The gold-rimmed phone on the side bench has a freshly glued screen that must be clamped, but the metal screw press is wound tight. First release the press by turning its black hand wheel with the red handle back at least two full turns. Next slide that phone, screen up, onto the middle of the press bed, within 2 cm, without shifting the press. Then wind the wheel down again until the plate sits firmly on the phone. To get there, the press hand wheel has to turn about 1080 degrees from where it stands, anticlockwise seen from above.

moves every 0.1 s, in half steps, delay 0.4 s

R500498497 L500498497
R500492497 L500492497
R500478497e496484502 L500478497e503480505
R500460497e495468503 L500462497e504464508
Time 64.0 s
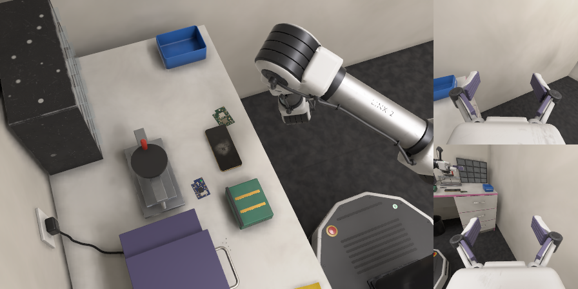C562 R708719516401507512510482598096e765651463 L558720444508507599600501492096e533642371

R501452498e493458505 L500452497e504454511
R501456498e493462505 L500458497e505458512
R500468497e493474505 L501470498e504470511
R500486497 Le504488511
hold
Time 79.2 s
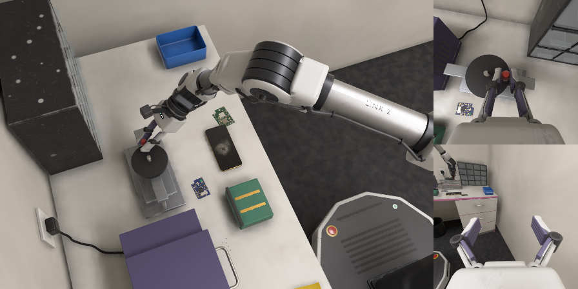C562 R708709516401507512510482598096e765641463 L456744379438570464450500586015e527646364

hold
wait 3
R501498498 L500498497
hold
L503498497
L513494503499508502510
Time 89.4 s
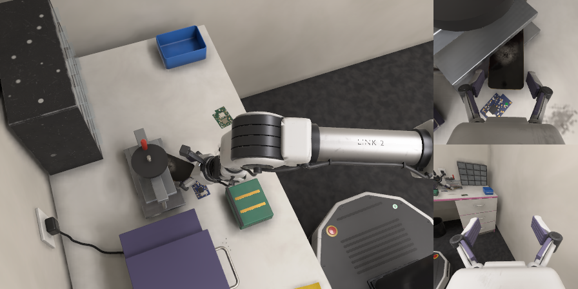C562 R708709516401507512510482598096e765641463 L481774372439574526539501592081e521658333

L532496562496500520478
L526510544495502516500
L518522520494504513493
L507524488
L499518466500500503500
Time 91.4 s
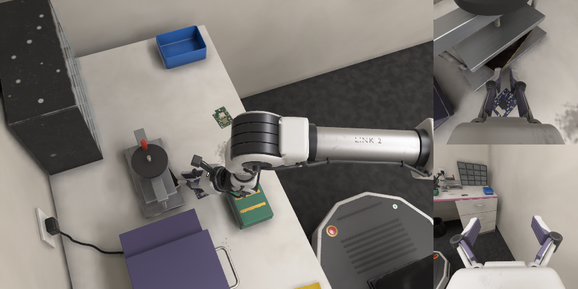C562 R708709516401507512510482598096e764641463 L481773364426563525535504594016e521661335

hold
hold
hold
L502498501501500498500
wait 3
L519490505497494500500
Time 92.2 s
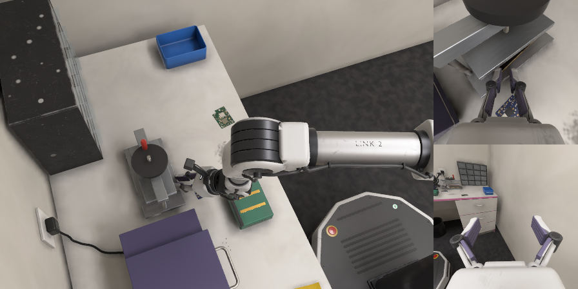C562 R708709516401507512510482598096e765641463 L478773363426563524534503594016e521662334

L538478513496488499503
L551464526495478496500
L550456533495472496509
L535452536498466496500
L515450538500464497510
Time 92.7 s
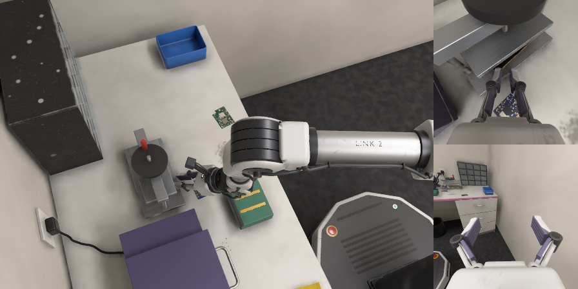C562 R708709516401507512510482598096e765641463 L480772364426564522531504595016e521661335

L497450539501462498500
L488452537501462498510
L482452537504462498500
L481452539504460498509
L482452537504462498500
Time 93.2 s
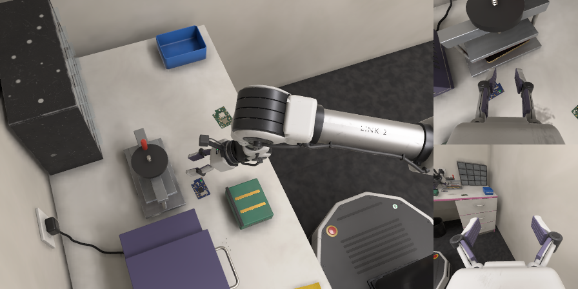C562 R708709516401507512510482598096e764641463 L488760374425566499503504600038e523650349

L484452539503462497510
L485454537503464497500
L485456537503466500505
L487462528503472500500
L491472521503478500500
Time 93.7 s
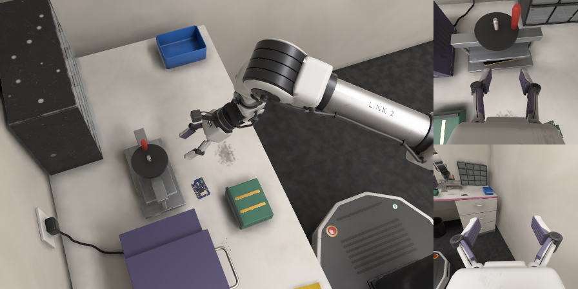C562 R708709516401507512510482598096e765641463 L484750382429568480474502596059e527641361

L495484509501488498500
L499494502
hold
hold
hold
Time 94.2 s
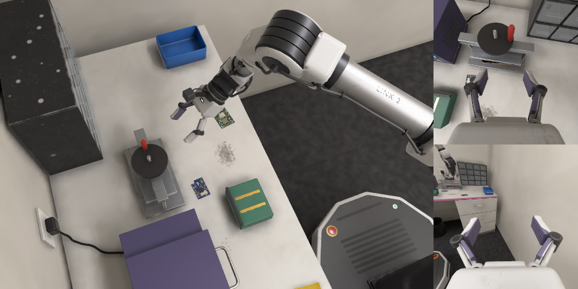C562 R708709516401507512510482598096e765641463 L480741390437569465451500587070e533636372

hold
L501500496
hold
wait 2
L482498490500500500497
L461500481500500500491
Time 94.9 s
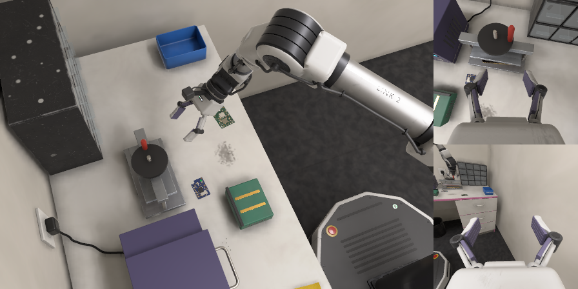C562 R708709516401507512510482598096e765641463 L480741390438570464450500587070e533636373

L440504472
L430506469502500501491
L430506469
L437506469500500500489
L446504471
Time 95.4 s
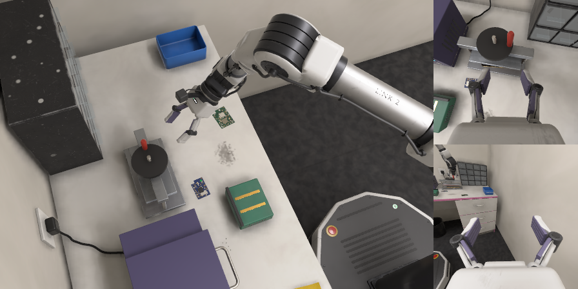C562 R708709516401507512510482598096e765641463 L473742387438570464450501587061e531638370

L452502474500502503494
L462502477
L474502481
L486500489500500500500
hold
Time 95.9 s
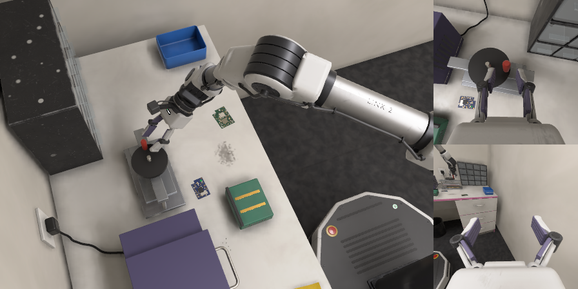C562 R708709516401507512510482598096e765641463 L458743380438570464450500587036e528645364

hold
L503496500500500500476
hold
hold
L503498497
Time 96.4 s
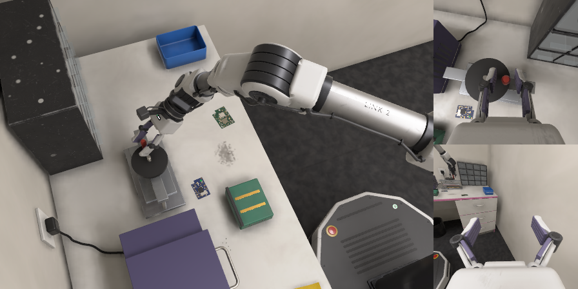C562 R708709516401507512510482598096e765641463 L454744378438570464450500587036e527646363

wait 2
L510498500
L519498502
L532498505
L544498503
L553498495
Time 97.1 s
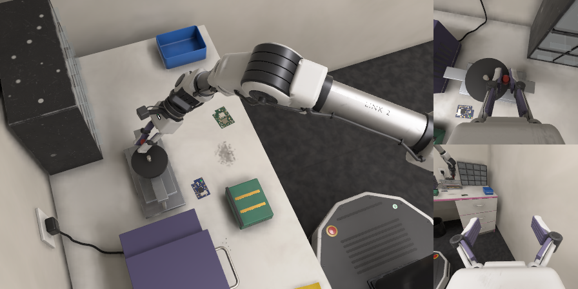C562 R708709516401507512510482598096e765641463 L454744378438570464450500587014e527646363

L558498486
L553498473
L546498463
L532498454
L517498447
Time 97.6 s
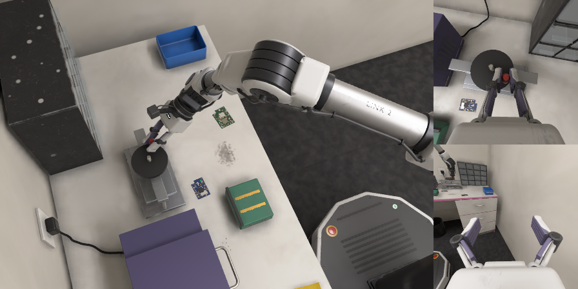C562 R708709516401507512510482598096e765641463 L462744378437569464450500587015e527642361

L502498444500498500500
L484498443
L468500448
L457500455
L447500467
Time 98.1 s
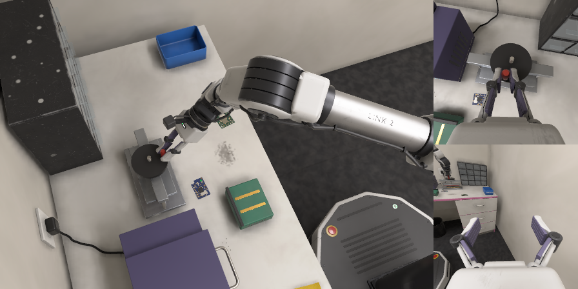C562 R708709516401507512510482598096e765641463 L470744371437570465451500587015e525641350

L441498480
L441498493
L441498503
L446498515
L454498527
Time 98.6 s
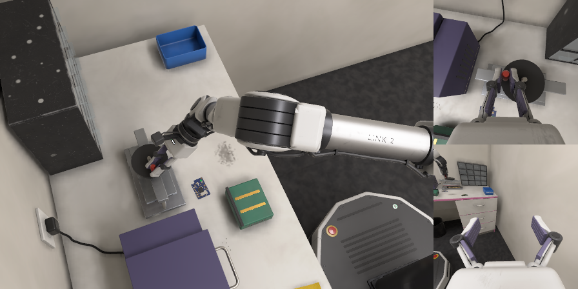C562 R708709516401507512510482598096e765641463 L461744360438570465451500587015e522645338

L468500539
L482500547
L499500551
L517498552
L535498552
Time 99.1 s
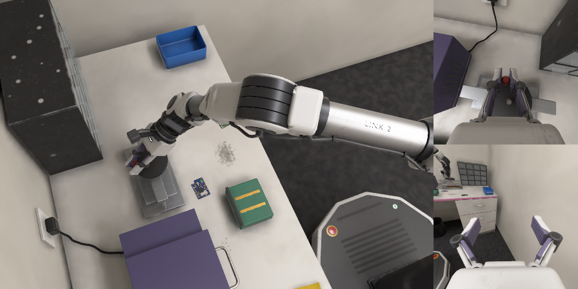C562 R708709516401507512510482598096e764641463 L448744363438570464450500586014e524648352

L547496544
L557496531
L561496517
L563496505
R501500498 L561496495
